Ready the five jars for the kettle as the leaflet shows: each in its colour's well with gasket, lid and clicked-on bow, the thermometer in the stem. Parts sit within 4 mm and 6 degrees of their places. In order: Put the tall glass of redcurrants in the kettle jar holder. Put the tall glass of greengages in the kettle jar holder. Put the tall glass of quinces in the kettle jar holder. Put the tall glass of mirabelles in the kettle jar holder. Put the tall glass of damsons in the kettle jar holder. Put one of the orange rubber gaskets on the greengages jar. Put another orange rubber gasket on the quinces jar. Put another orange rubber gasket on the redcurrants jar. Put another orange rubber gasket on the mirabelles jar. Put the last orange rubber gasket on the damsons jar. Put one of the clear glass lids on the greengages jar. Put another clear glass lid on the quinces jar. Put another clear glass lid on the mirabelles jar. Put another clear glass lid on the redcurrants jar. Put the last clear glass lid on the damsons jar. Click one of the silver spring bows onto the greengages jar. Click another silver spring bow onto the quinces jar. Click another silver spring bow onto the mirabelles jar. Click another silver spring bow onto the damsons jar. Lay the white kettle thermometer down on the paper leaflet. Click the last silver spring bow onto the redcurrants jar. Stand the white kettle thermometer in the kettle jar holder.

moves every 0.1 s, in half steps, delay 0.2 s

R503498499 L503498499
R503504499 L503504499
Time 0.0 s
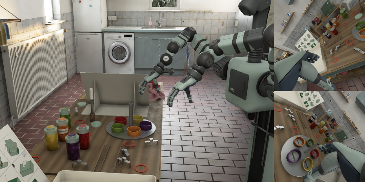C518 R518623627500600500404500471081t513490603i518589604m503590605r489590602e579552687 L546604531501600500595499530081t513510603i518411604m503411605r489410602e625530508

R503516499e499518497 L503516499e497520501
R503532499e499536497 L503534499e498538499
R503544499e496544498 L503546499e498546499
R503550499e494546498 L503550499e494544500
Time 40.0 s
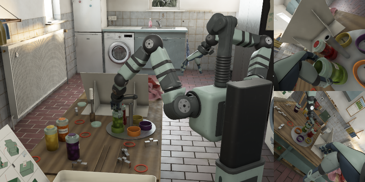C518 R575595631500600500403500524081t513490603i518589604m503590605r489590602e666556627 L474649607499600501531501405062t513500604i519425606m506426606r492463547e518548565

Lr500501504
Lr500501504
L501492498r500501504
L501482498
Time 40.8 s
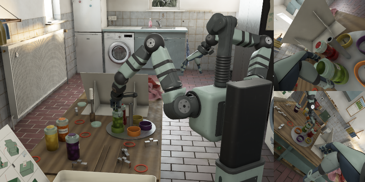C518 R575595631500600500403500524081t513490603i518589604m503590605r489590602e666556627 L473644606499600501531501405074t513504605i519417605m506417606r492466555e522545562

L424466453500492500500e474508494
L414480447500490500500e455512483
L412490446500490500500
L413494444500492500500
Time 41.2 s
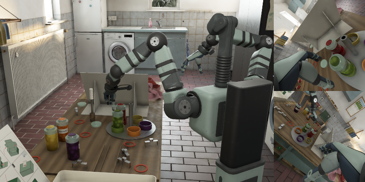C518 R575594631500600500403500524081t513490603i518589604m503590605r489590602e666557627 L461634599499600501536501407074t513504605i520417606m506417606r492466555e518545558

L413494444500492500500
L413496444500492500500
L413500444500492500500
L413500444500492500500
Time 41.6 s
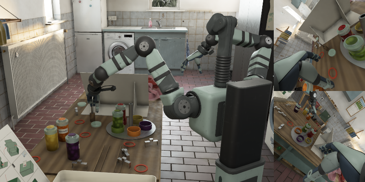C518 R575594631500600500403500524081t513490603i518589604m503590605r489590602e666557627 L441633587500600501542501409074t513504605i520417606m506417606r492466555e504550550

L415500445500492500500
L414502447499492502500
L414504447499492502500
L416504447502492501500
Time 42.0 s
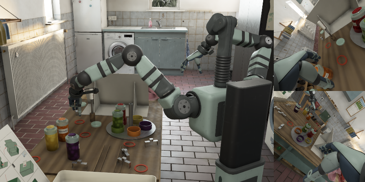C518 R575594631500600500403500524081t513490603i518589604m503590605r489590602e666557627 L421634575500600500547500412074t513504605i520417606m506417606r492466555e491560541

L425506451502492501500
L437508459
L454508470499496502500
L471508481499496502500
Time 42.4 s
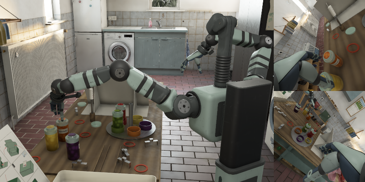C518 R575594631500600500403500524081t513490603i518589604m503590605r489590602e666557627 L403636564501600501552500414074t513504605i520417606m506417606r492466555e480575531

L485506489
L496506494
L501502498
L503500499500498500500
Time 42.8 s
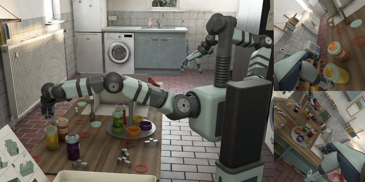C518 R575595631500600500403500524081t513490603i518589604m503590605r489590602e666557627 L397638560500600500553500415074t513504605i520417606m506417606r492466555e477582529

L503498499
hold
hold
hold
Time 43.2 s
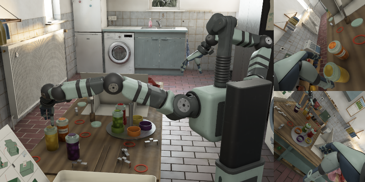C518 R575594631500600500403500524081t513490603i518589604m503590605r489590602e666557627 L397639560500600500554500416074t513504605i520417606m506417606r492466555e477582529

hold
L506496500
hold
hold
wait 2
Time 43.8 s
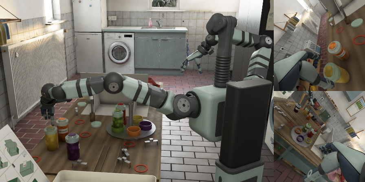C518 R575594631500600500403500524081t513490603i518589604m503590605r489590602e666557627 L397638560500600500554500416074t513504605i520417606m506417606r492466555e477581529

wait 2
L503506499
L503516497
L502528494
L502534494
L503532497
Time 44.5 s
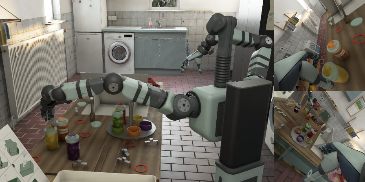C518 R575594631500600500403500524081t513490603i518589604m503590605r489590602e666557627 L397642560500600500554500416074t513504605i520417606m506417606r492466555e477583530

L503528499
L503522499
L503518499
L503510499
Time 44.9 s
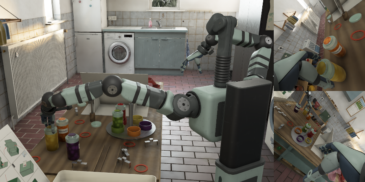C518 R575594631500600500403500524081t513490603i518589604m503590605r489590602e666557627 L397649559500600500554500416074t513504605i520417606m506417606r492466555e476585530

L504506500
hold
hold
hold
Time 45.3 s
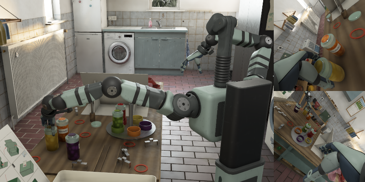C518 R575594631500600500403500524081t513490603i518589604m503590605r489590602e666557627 L397651559500600500554500416073t513504605i520418606m506417606r492466555e475586530

Lt500497500i500503500m500502500
Lt500495500i500504500m500504500
Li500504500
L503498499t499496500i500504500m500504500
Lt499495500i500504500m500504500
Li500504500m500504500
Lt500496500i500504500m500504500
Lt500496500i500504500m500505500
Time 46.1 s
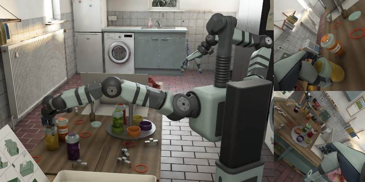C518 R575594631500600500403500524081t513490603i518589604m503590605r489590602e666557627 L397651559500600500554500416061t512497605i520424606m506423606r492466555e475586530

Lt500501500i500504500m500505500
Li500499500m500505500
Lt500494500i499502500m500502499
Lt501481499i499507500m500506499r500500498
Lt502470496i499513499m499511497
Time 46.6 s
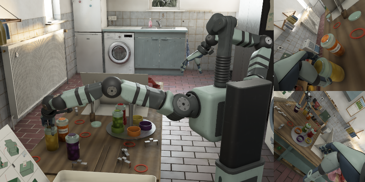C518 R575595631500600500403500524081t513490603i518589604m503590605r489590602e666557627 L397651559500600500554500416055t512495605i520427606m506428606r492466555e475586530

Lt502470495i499514499m499514497r500500497
Lt502470494i499516498m500515496
Lm500515497r500500498
Lr500500498
Lr500500498
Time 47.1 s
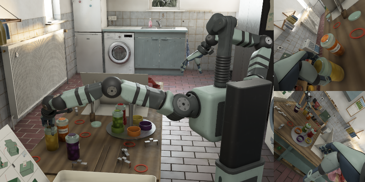C518 R575594631500600500403500524081t513490603i518589604m503590605r489590602e666557627 L397652559500600500554500416052t513493605i520428605m505428605r492466551e475586530

hold
L503488499r500500498
L503478499
L500458496499496502500
L497436492499492502500r500499498
L498412490502488501500
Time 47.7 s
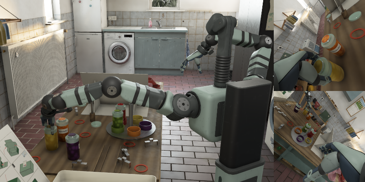C518 R575595631501600500403500524081t513490603i518589604m503590605r489590602e666557627 L397649559501600500554500416052t513493605i521428605m505428605r492466549e476584530

L502398490500482500500
L510390498500476500500
L522390505500470500500r499499499
L536396517500466500500
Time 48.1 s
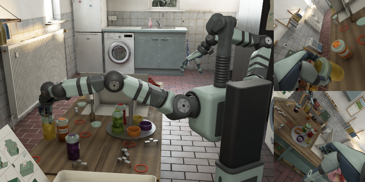C518 R575594631501600500403500524081t513490603i518589604m503590605r489590602e666557627 L396630558500600500564500423052t512493605i521428605m505428605r492465547e481574530

L552406531500464500500
L565422542500468500500
L575440555500474500500
L579458565500480500500
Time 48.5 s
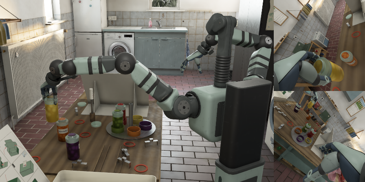C518 R575594631501600500403500524081t513490603i518589604m503590605r489590602e666557627 L404610563500600500581500442052t512493605i521428605m505428605r491464547e496555539

L578474574500488500500
L576484577500498500500
L575492579500506500500
L572498582500514500500
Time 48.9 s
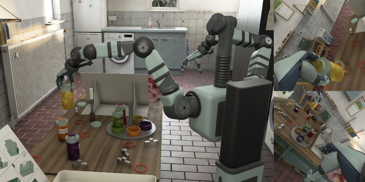C518 R575595631501600500403500524081t513490603i518589604m503590605r489590602e666557627 L420602578500600501588501453052t512493605i521428605m505428605r491464547e513545550

L569502583500520500500
L568504587500526500500
L565506588500530500500
L564508585500532500500
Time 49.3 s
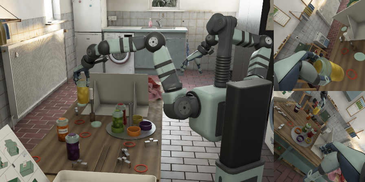C518 R575594631500600500403500524081t513490603i518589604m503590605r489590602e666556627 L435603596500600500582501443052t512493605i521428605m505428605r491464547e522543557

L561506582500536500500
L558506579500538500500
L553506574500538500500
L552506572500538500500e493514527
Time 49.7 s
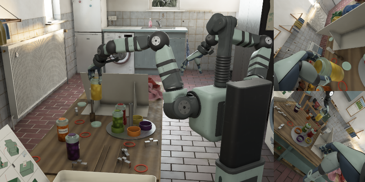C518 R575595631500600500403500524081t513490603i518589604m503590605r489590602e666557627 L449605616500600500564500423052t512493605i521428605m505428605r491464547e524544561

L554506568500538500500
L558506568500538500500
L563506567502536501500
L573508565502534501500
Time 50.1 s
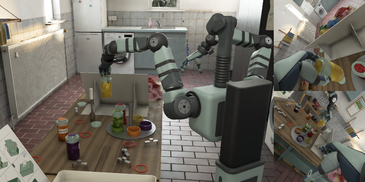C518 R575595631500600500403500524081t513490603i518589604m503590605r489590602e666557627 L460608632500600500540500408052t512493605i521428605m505428605r491464547e523547567

L584512559500528500500
L592520545500514500500
L598532524500498500500
L591544499500482500500
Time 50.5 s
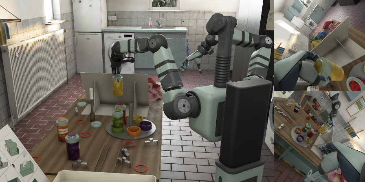C518 R575595631500600500403500524081t513490603i518589604m503590605r489590602e666557627 L476611646499600500518500402052t512493605i521428605m505428605r491464547e528548572

L575554477503470499500
L553562461503466499500e568496498
L536566456500466500500e541494489
L521558459500470500500e517494490
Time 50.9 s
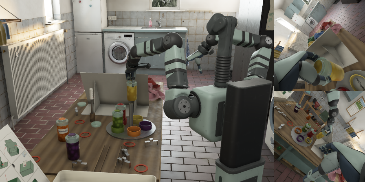C518 R575594631500600500403500524081t513490603i518589604m503590605r489590602e666557627 L495622645500600501533501406052t512493605i521428605m505428605r491464547e546546573

L512546466500478500500e503496493
L508532475500486500500e493498495
L504520484500490500500e490498498
L502508490e492500499
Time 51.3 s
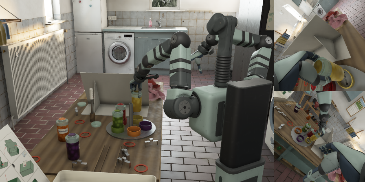C518 R575595631500600500403500524081t513490603i518589604m503590605r489590602e666557627 L499635637499600500551501414052t512493605i521428605m505428605r491464547e548545571

Le496500500
hold
hold
hold
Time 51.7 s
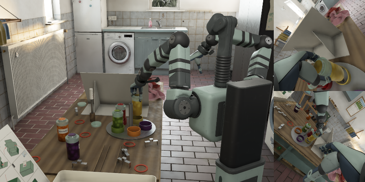C518 R575595631500600500403500524081t513490603i518589604m503590605r489590602e666556627 L500637636499600500553501416052t512493605i521428605m505428605r491464547e548545570

hold
hold
L500498496
L498498495
Lt501471494i497516499m501514498
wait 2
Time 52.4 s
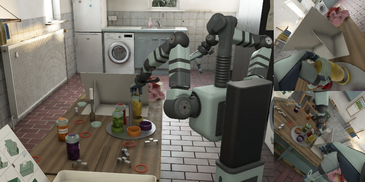C518 R575595631500600500403500524081t513490603i518589604m503590605r489590602e666556627 L499637636499600500553501415052t512493605i520428605m505428605r491464547e547545571

hold
hold
L501496498
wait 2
L501504498
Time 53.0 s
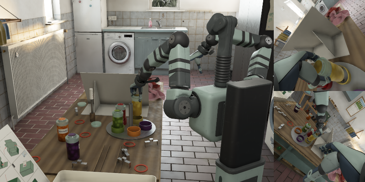C518 R575595631500600500403500524081t513490603i518589604m503590605r489590602e666556627 L499637636499600500553501415052t512493605i520428606m506428606r491464547e547545571

L500514496e481502505
L500524496e468502504
L500530496503500499500
L500532496
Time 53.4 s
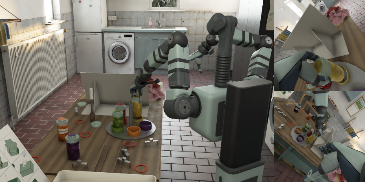C518 R575595631500600500403500524081t513490603i518589604m503590605r489590602e666556627 L499640636499600500553501415052t512493605i520428606m506428606r491464547e544545571

L501526498
L503520499
L501514498
L499510497
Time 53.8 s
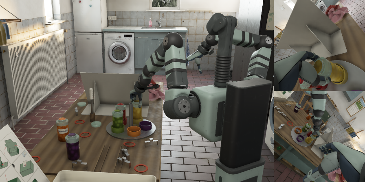C518 R575595631500600500403500524081t513490603i518589604m503590605r489590602e666556627 L499647636500600501553501415052t512493605i520428606m506428606r491464547e541547575

L499506497
hold
hold
L502502496t501485499i499508500m500508499
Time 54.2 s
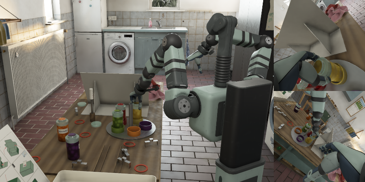C518 R575594631500600500403500524081t513490603i518589604m503590605r489590602e666556627 L499649636500600501553501416052t511493604i520428606m506428606r491464547e540548576

Lt500501500i500501500m500501500
Li500499500m500499500
hold
Lt501500500i500499500m500499500
L501500498t500501500i500499500m500499500
Lt500505500i500495500m500495500
Lt500508500i500491500m500491500r500501504
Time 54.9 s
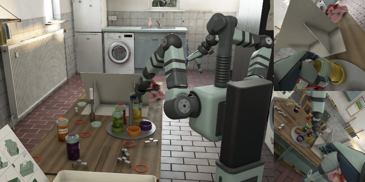C518 R575595631500600500403500524081t513490603i518589604m503590605r489590602e666556627 L499649635500600501553501415057t512495604i520425606m506425606r491464547e540548576

Lt501509500i500490500m500491500r501503505
Lt501506500i500494500m500495500r501502506
Li500499500m500499500r500501505
Li500502500r500500504
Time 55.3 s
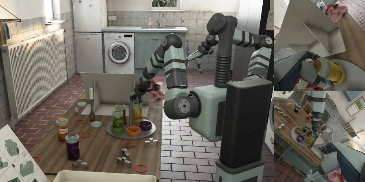C518 R575595631500600500403500524081t513490603i518589604m503590605r489590602e666556627 L499649636500600501553501415076t512504604i520415606m506416606r492466551e540548576

L501492498i500502500
L501482498t500499500
L499464497
L497442497
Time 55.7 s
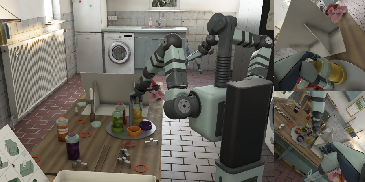C518 R575595631500600500403500524081t513490603i518589604m503590605r489590602e666556627 L499648636500600501553501415075t512505604i520417606m506417606r492466555e541548575

L483430495500502500500
L456426492500504500500
L429436488500506500500
L410452482500506500500
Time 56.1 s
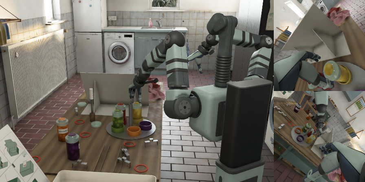C518 R576594631500600500403500524081t513490603i518589604m503590605r489590602e666556627 L495634635499600501552501415074t512504604i520417606m506417606r492466555e541543567

L400468475500508500500
L398478470500508500500
L400486465500506500500
L401490461500506500500
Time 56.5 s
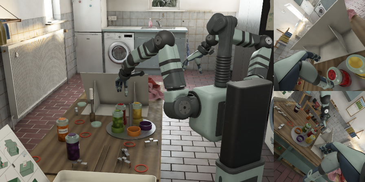C518 R575595631500600500403500524081t513490603i518589604m503590605r489590602e666557627 L473626630500600501547501412074t512504604i520417606m506417606r492466555e526543561

L403494457500506500500
L405496454499506502500
L406498450499506502500
L409502447500506500500
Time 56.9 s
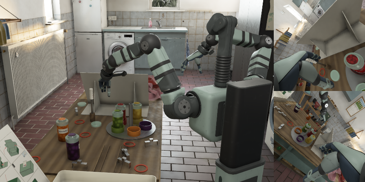C518 R575594631500600500403500524081t513490603i518589604m503590605r489590602e666556627 L452625621500600500543500410074t512504604i520417606m506417606r492466555e511548557

L412504441500506500500
L413504438500506500500
L417506435502506501500
L419510434502506501500
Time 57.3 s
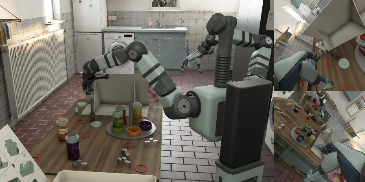C518 R575594631500600500403500524081t513490603i518589604m503590605r489590602e666556627 L431626609500600500539500408074t512504604i520417606m506417606r492466555e497556550

L423514431499506502500
L429518427499506502500
L438522431500506500500
L451528441500506500500
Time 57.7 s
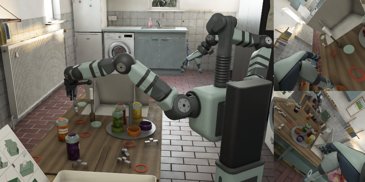C518 R575594631500600500403500524081t513490603i518589604m503590605r489590602e666556627 L414629594500600500534500406074t512504604i520417606m506417606r492466555e485568542

L467530456
L483528473
L495522487
L500512496
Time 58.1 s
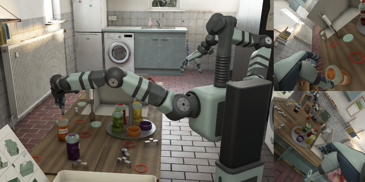C518 R575594631500600500403500524081t513490603i518589604m503590605r489590602e666557627 L405636584500600500531500405074t512504604i520417606m506417606r492466555e478579538

L502506496500502500500
hold
hold
hold
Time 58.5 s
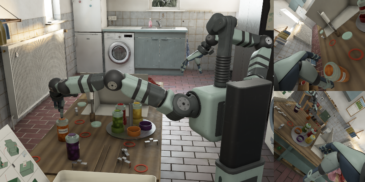C518 R575595631500600500403500524081t513490603i518589604m503590605r489590602e666557627 L405639583500600500530500405074t512504604i520417606m506417606r492466555e477581537

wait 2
L504498500
L506496500
L506496500
hold
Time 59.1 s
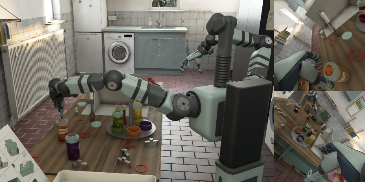C518 R575594631500600500403500524081t513490603i518589604m503590605r489590602e666557627 L405638583500600500530500405074t512504604i520417606m506417606r492466555e477580537

hold
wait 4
L503506499
L503516499
L503526499
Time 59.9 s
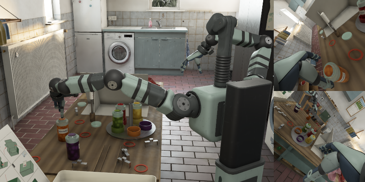C518 R575594631500600500403500524081t513490603i518589604m503590605r489590602e666557627 L405639583500600500530500405074t512504604i520417606m506417606r492466555e477580537

L503532497499500502500
L503534497
L503528499
L503522499
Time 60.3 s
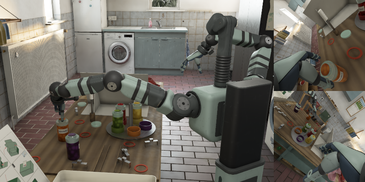C518 R575594631500600500403500524081t513490603i518589604m503590605r489590602e666557627 L405645583500600500530500405074t512504604i520417606m506417606r492466555e476582538

L503518499
L504512500
L504506500
hold
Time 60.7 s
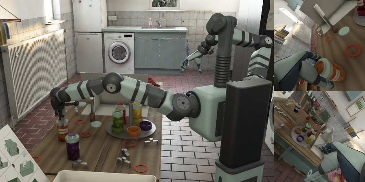C518 R575594631500600500403500524081t513490603i518589604m503590605r489590602e666557627 L405650583500600500530500405074t512504604i520417606m506417606r492466555e475584538

L503498499
hold
hold
Lt500498500
